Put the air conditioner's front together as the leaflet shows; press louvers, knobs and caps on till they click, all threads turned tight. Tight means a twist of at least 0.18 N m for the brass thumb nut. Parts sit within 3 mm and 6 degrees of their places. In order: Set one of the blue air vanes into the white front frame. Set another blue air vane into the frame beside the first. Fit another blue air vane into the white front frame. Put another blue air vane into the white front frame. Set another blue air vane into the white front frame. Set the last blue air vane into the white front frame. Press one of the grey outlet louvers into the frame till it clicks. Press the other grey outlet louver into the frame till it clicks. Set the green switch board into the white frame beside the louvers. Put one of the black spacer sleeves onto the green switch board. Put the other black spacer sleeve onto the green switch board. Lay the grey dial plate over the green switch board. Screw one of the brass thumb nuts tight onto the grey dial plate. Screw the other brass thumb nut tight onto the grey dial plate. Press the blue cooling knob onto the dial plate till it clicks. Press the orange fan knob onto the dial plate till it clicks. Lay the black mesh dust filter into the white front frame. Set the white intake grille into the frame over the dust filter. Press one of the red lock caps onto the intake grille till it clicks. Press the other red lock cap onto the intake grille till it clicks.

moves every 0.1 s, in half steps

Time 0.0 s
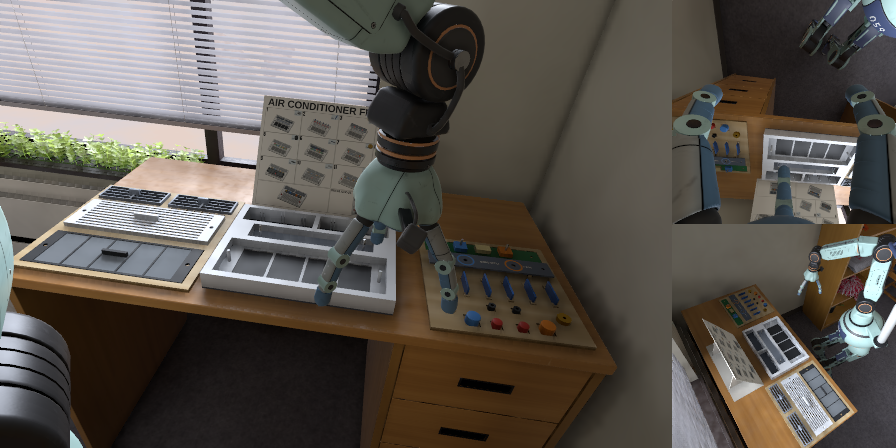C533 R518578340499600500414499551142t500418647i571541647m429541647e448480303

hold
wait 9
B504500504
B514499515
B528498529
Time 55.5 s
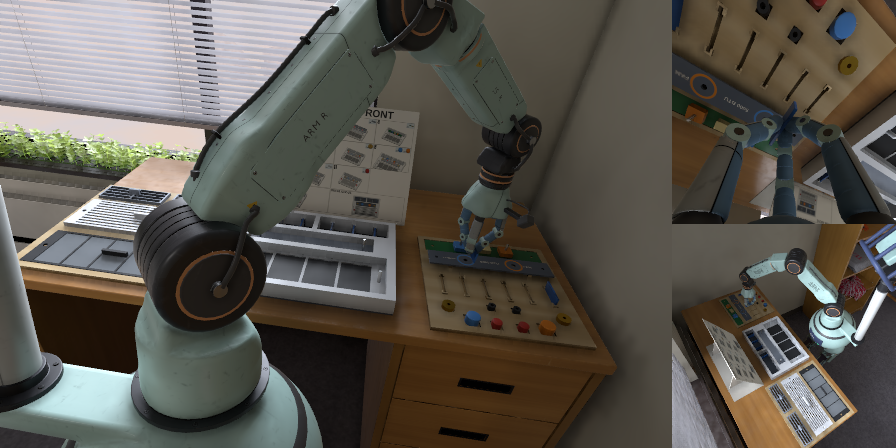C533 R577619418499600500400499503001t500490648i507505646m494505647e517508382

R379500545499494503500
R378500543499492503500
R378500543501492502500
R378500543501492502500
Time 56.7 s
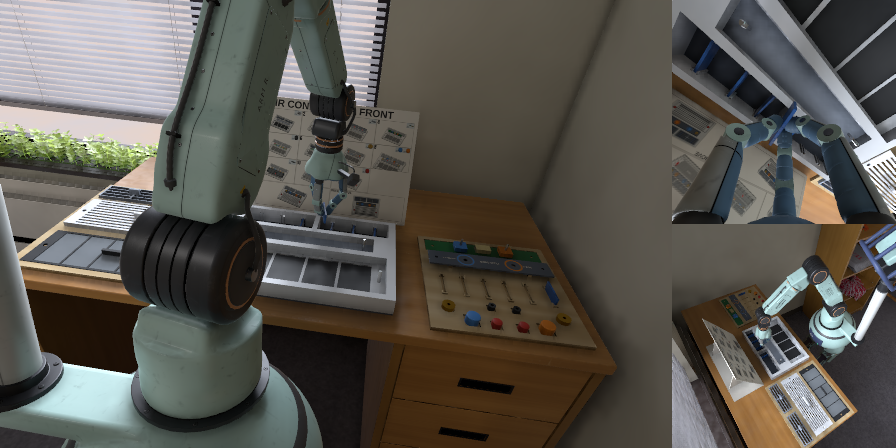C533 R497619446498600499401498487001t500490648i507505646m493505646e480495387

R384502542501494502500
R393506541499494503500
R419518532
R443528522501498502500
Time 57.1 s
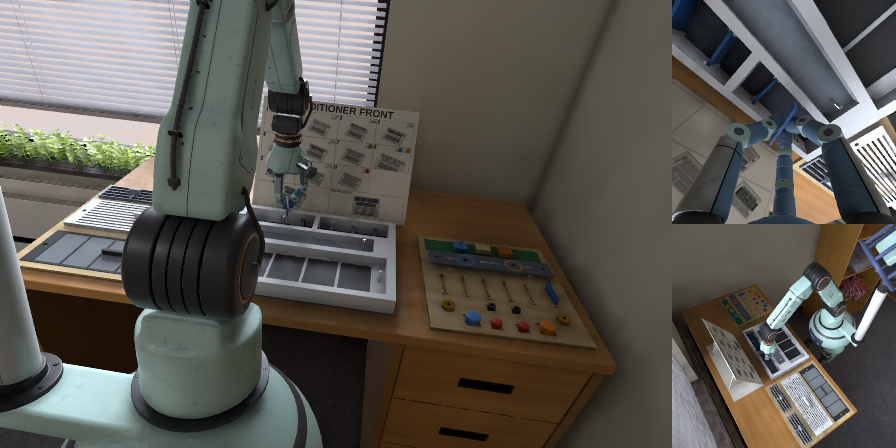C533 R477621453498600498401497483001t500490648i507505646m493505646e472497392

R470528512
R489522505501498502500t499512494i496491496m505492496
R497512499
R500504500
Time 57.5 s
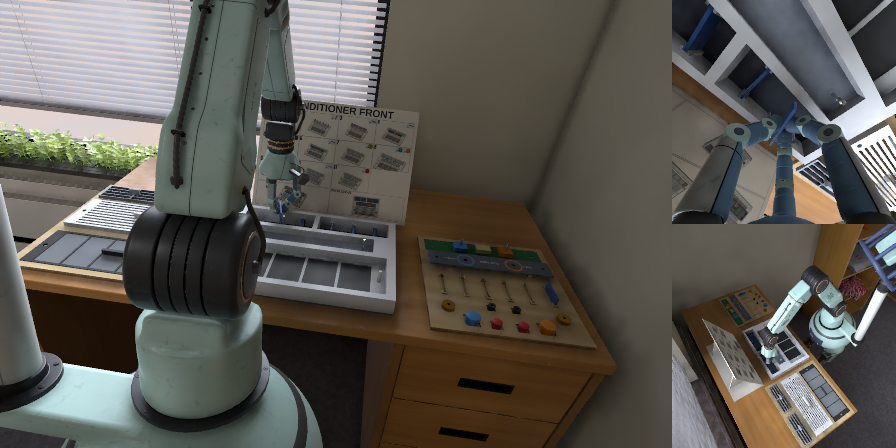C533 R473625455497600499402497482001t500490648i507505646m493505646e471499395

hold
hold
R500502500
hold
R500500500
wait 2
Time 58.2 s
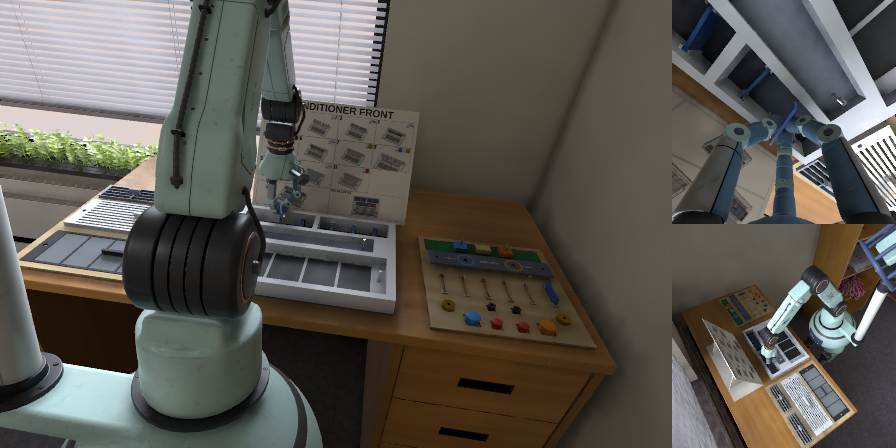C533 R473626455497600499402497482001t500490648i507505646m493505646e471499395

R497502499500500493500
R496504498502500485500
R496506498501498483500
R497506499500498486500
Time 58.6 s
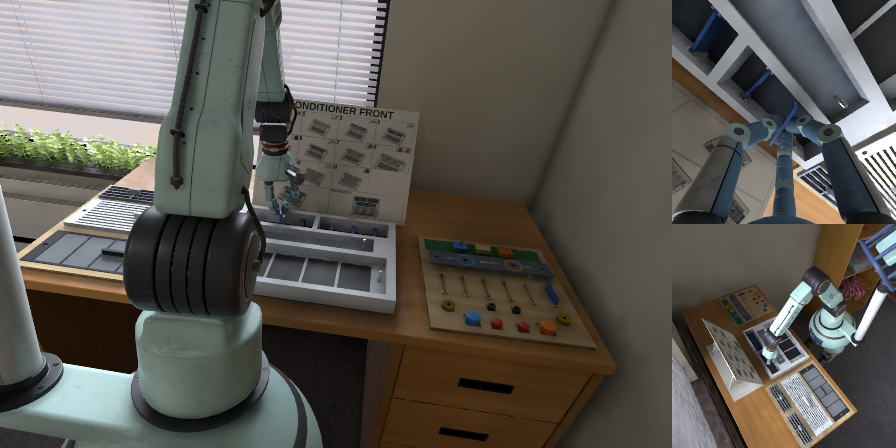C533 R473626455506600500402506482001t500490648i507505646m493505646e469499396

R497508499
R500508500501502497500
R500508500500512500500
R500506500500524500500
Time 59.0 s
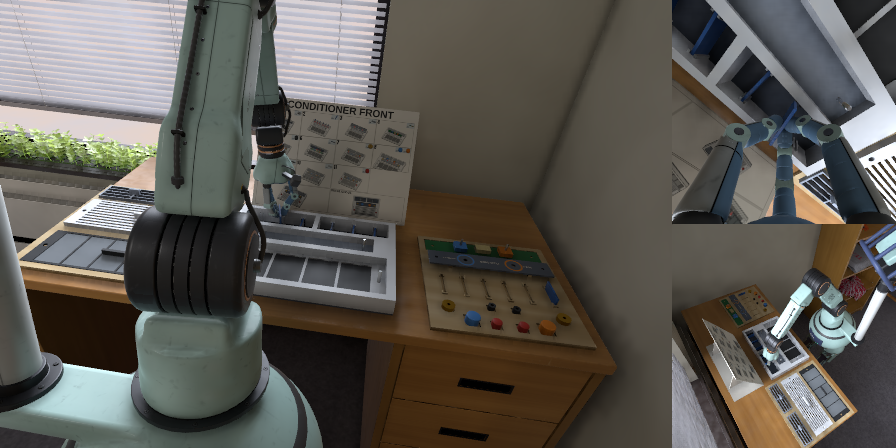C533 R473628455509600499402509485001t500490648i507505646m493505646e468500397

R501506502500530500500
R499506503500532500500
R498506501500528500500
R500506500500522500500
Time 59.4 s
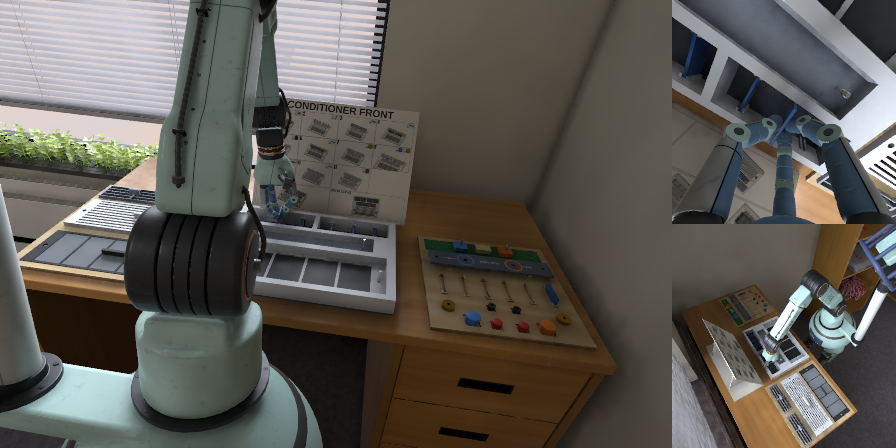C533 R473629455509600497401509507001t500490648i507505646m493505646e468502398

R500506500
R500508500
R500510500
R500510500
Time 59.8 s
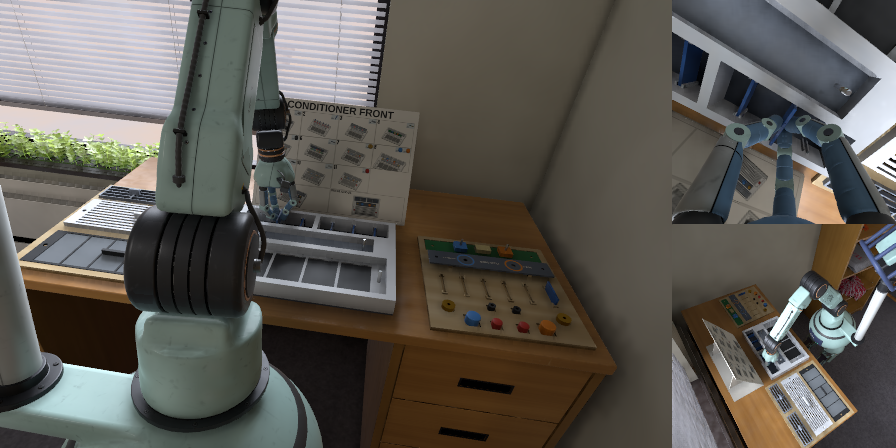C533 R473631455509600497401509512001t500490648i507505646m493505646e468503399

R500510500
R500510500
hold
hold
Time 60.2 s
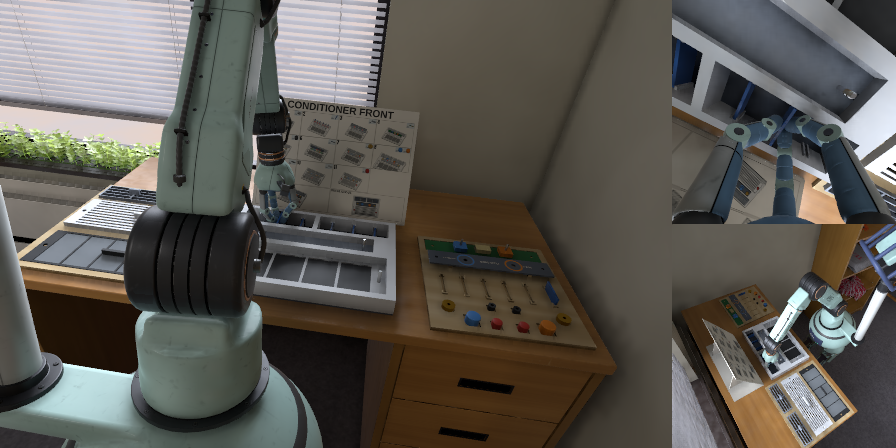C533 R473633455509600497401509512001t500490648i507505646m493505646e468504400

hold
Rt499506497i498495498m503496498
R500498500t500499500i499500500m501500500
Rt500498500i502501500m498501500
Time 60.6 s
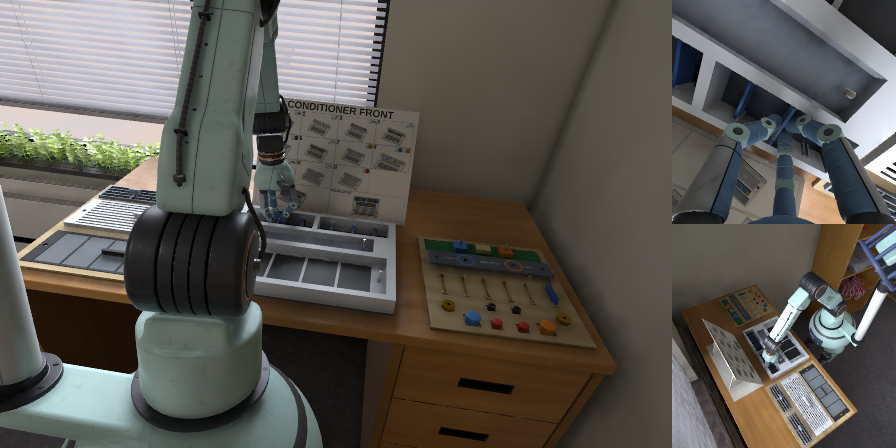C533 R473633455509600497401509512004t500488648i507506646m493506647e468503400

Rt500496500i504502500m496502500
Rt500496500i504502500m495502500
hold
Rt500498499i501500500
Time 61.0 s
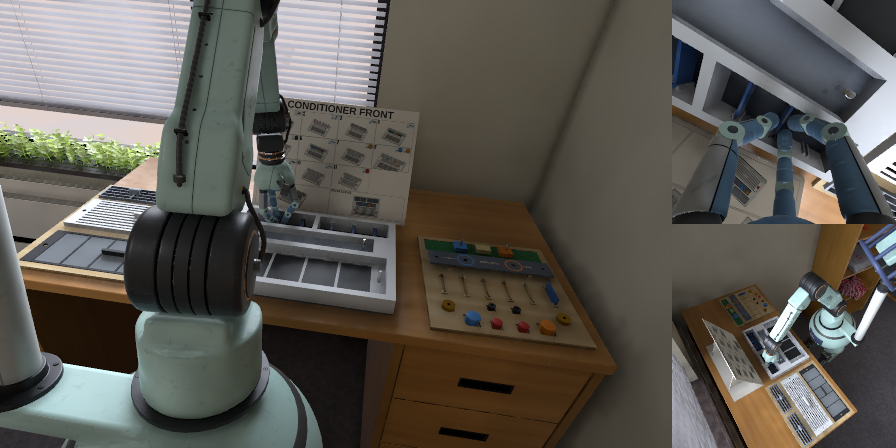C533 R473633455509600497401509512012t500484648i511508646m489507646e468503400

R500498500
R500488500
R502474499t500496500i505502500m495503500
R513454494m495502500
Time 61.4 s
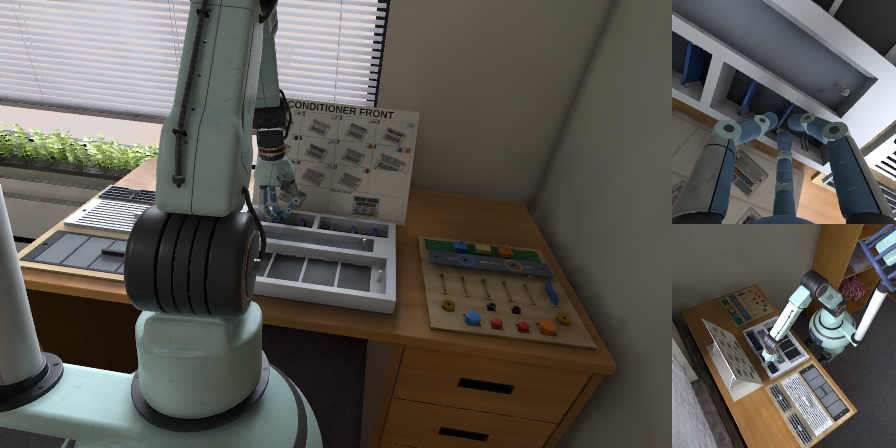C533 R473629455509600497401509512017t500482647i513508646m486509647e468502398

R533440489t500498500
R568452476
R601472465499500503500
R617488460t500500499i501500500
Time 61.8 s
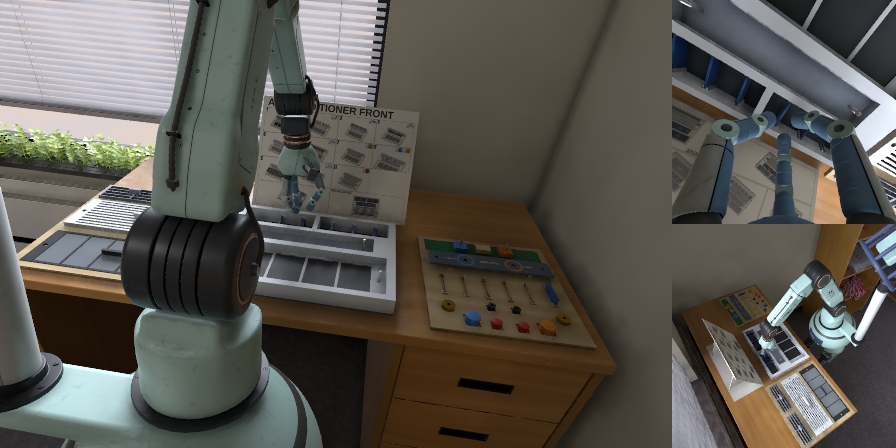C533 R490620449507600497401507512022t500481647i516509646m483510647e473496390

R619498461
R621502460500500500500
R620500458501500502500
R618500459
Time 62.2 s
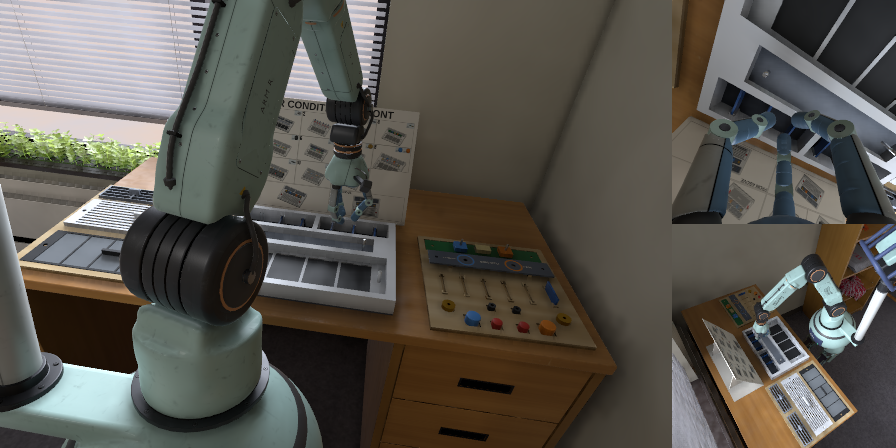C533 R516620440505600498401505512022t500481646i516509646m483510647e483495387

R618500459500500500500
R623500459
R619500461500500500500
R620502458
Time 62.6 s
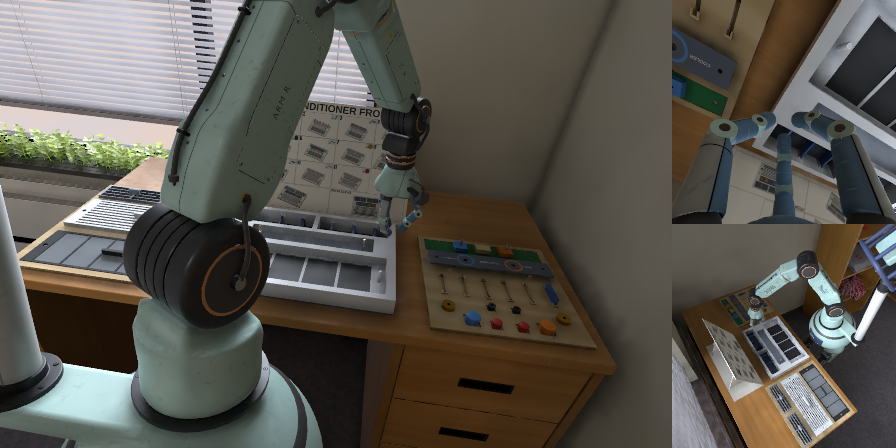C533 R542620431504600499401504512022t500481646i516509646m483510647e494497385

R620500458500498500500
R618500459
R618500459500500500500
R618500459
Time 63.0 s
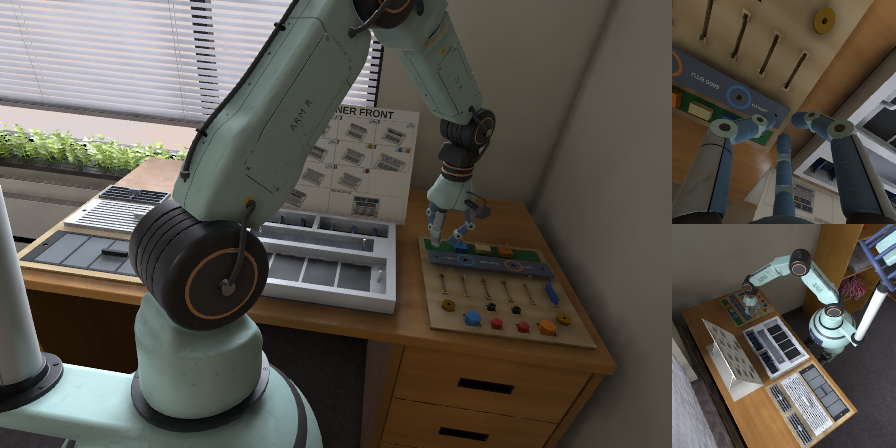C533 R568620422503600499401503511022t500481646i516509646m483510647e507503384

R621500460499500503500
R621500460
R620500458
R618500459502500499500
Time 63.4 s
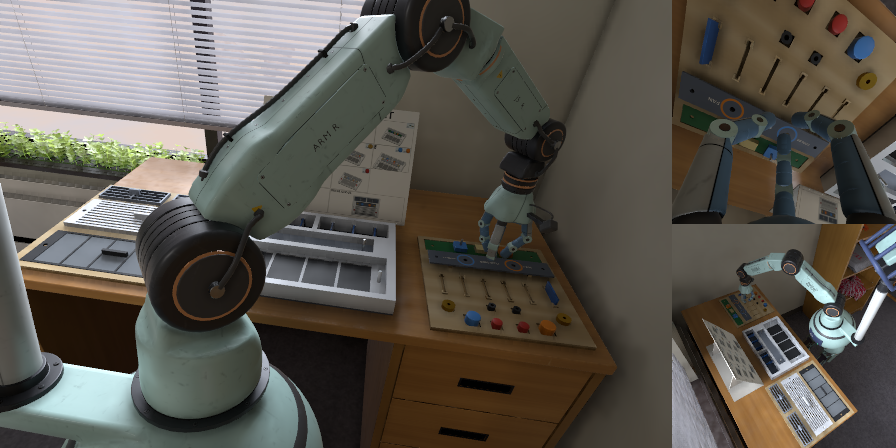C533 R595620413501600499401501511022t500481646i516509646m483510647e523513381

R618502459
R612506463500500500500
R601512465
R577524473500500500500
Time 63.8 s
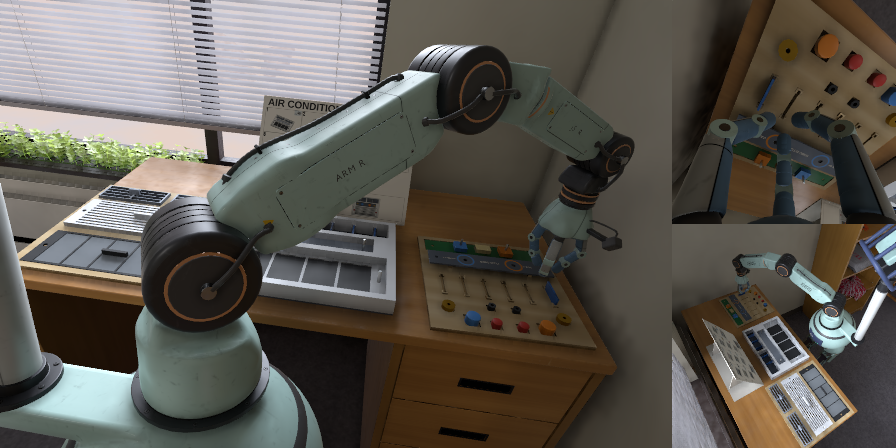C533 R618622405500600499401500511022t500481646i516509646m483510647e539530377

R552534484
R526532493
R509524499
R503512501
